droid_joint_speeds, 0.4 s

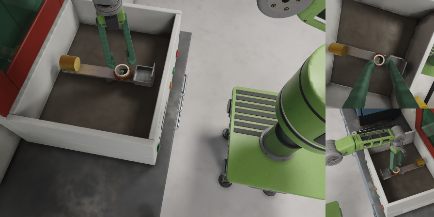R joints 88 63 36 0 81 68, 98 -776 254, 0 -1 -100, -40 92 -1, 42. Torso joints 153. Camera 576 -552 939, -43 -7 -90, -18 98 1

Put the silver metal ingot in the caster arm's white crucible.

[0.00, -0.11, -0.17, 0.00, 0.28, 0.00, 0.70, 0.000]
